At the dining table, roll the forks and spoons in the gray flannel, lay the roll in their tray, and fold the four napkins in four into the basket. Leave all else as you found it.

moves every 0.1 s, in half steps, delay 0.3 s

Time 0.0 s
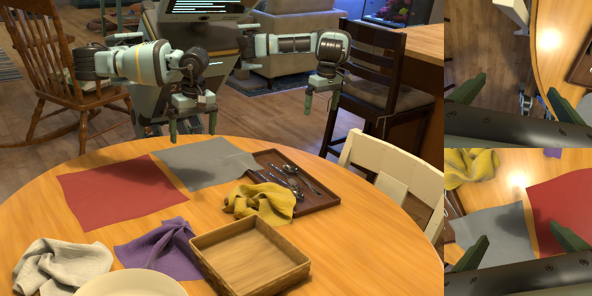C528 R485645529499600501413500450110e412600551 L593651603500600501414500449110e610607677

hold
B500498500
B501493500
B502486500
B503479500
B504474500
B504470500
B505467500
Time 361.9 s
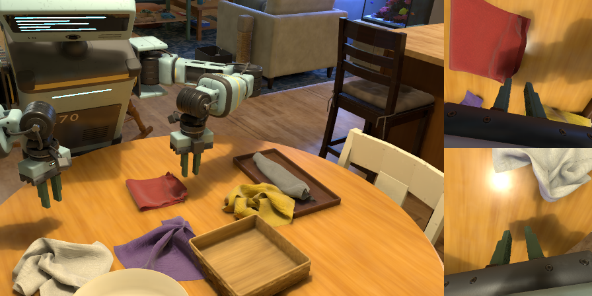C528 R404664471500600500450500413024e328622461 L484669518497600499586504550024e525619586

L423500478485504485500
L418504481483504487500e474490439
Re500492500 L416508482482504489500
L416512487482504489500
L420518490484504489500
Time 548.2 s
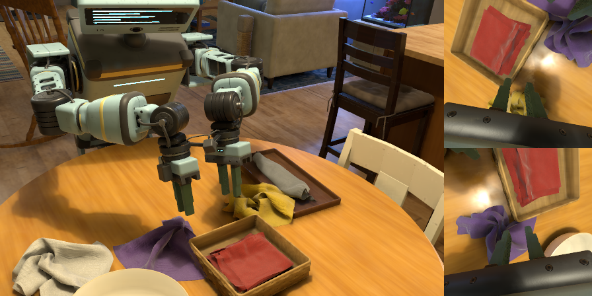C528 R484657457518596476550471419026e402613496 L512657477515595474423528558026e523608566

R454506502510502507500 L456506510507470510500
R456510500511500505500 L456508510508470508500
R457512498509500505500 L456512510506470508500
R459516499509500507500 L454516508506470508500
R459520499509500507500 L454518508508470508500e468502487
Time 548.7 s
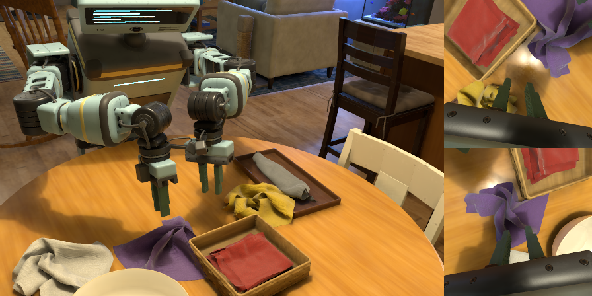C528 R472658457510598482550479416026e393613493 L501658480511598483409517538026e517608562

R459524499509500505500 L455520506508470508500e466504486
R461526499509500505500 L455522506506470508500
R465526499509500505500 L455526504506470508500
R467528499507500506500e482506497 L460526503507472506500
R469526498507500504500 L464524502507476506500
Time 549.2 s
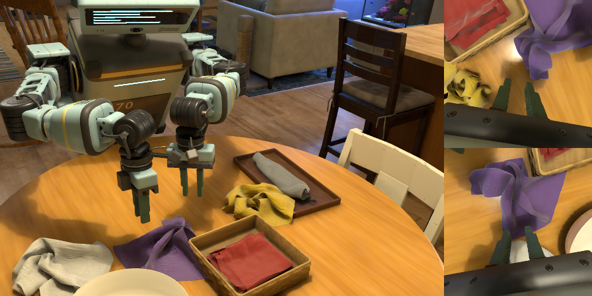C528 R459663456505600492550490414026e386616492 L488662482506600493401507508026e509610559

R476522497505500504500 L468520502505480505500
R484518498505500504500 L475516501503484505500
R488514499 L481512501503488503500
L492506500
R498502499 L498502501500498500500
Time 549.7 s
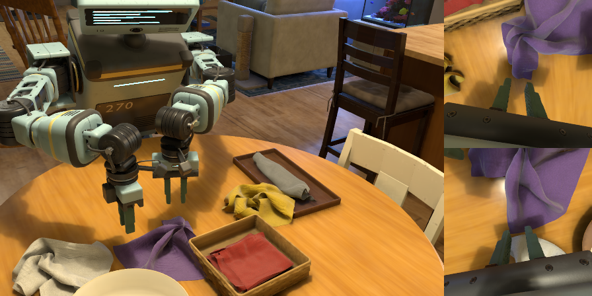C528 R451669456501600498551498414026e381619491 L477668483502600499401501484026e502614556

hold
hold
hold
hold
R497508497500502500500 L499510498500498500500
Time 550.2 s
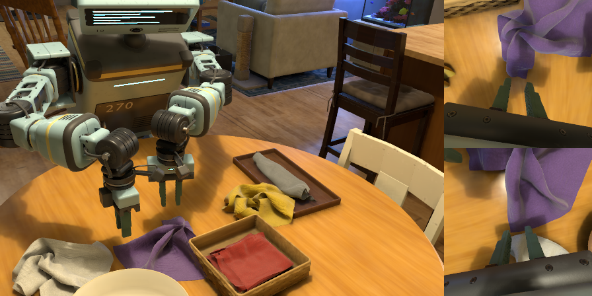C528 R449671456500600500551499414026e380620491 L475670483500600500402500479026e500615556

R495518496 L499522496
R493528496502504501500 L497532495500498500500
R493532496 L499536496500496500500
R495534496500504500500 L501538496500496500500
R499534498 L501538498500496500500
R500532500 L498534499
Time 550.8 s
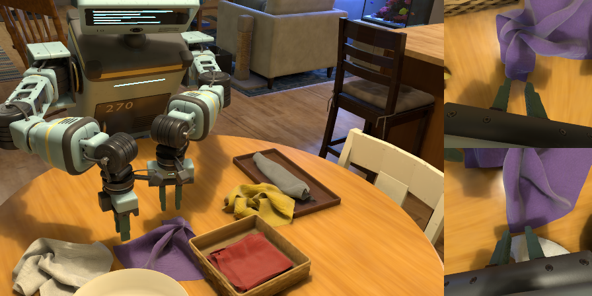C528 R449674455500600500549500413026e380621491 L474674483500600500403500478026e499617556

R500528500 L498528499
R500522500 L500522500
R500518500 L500516500
hold
hold
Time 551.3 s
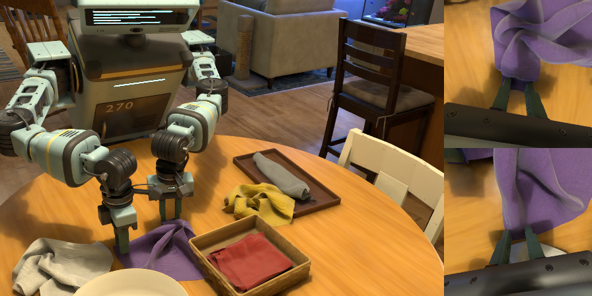C528 R448683455500600500548500412026e379626491 L474683482500600500403500475026e497623555

hold
R500506500 L500508500
R501508498
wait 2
R500508500500500500495 L500508500501500502495
hold
R501508498500500500495 L500508500500500500495
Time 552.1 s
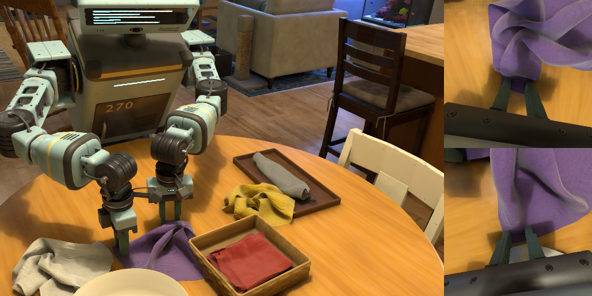C528 R448685455500600500548500412026e380627491 L474684482501600500403501475026e497624555

R501508498500500500495 L500508500500500500495
hold
R501508498500500500495 L501508498501500502495
hold
R501508498500500500496 L498508499500500500497
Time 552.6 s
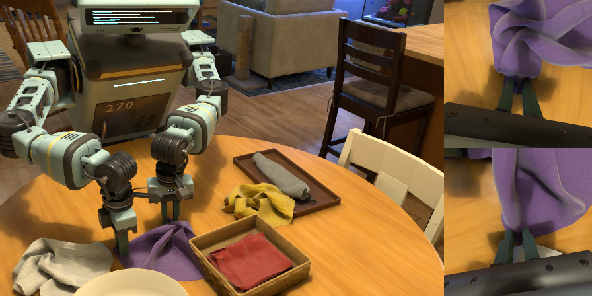C528 R448685455500600500548500412016e380627491 L474684482501600500403501475016e497624555

hold
R500508500500500500497 L498508499501500502497
L498508499501500502500
hold
hold
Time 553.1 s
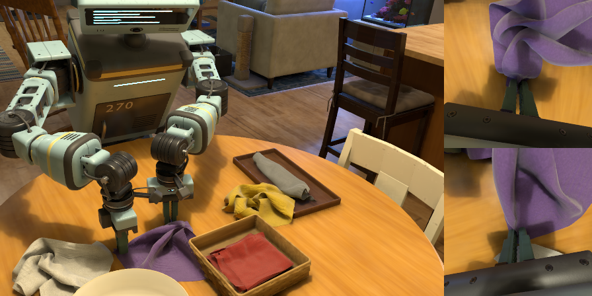C528 R448685455500600500548500412006e380627491 L474684482501600499403501475007e497624555

L500508500500500500497
hold
hold
R499492504 L500492506502508501504
R499474510e490480497 L503474513502516501500e524478505
R500452516 L505454518499524502500
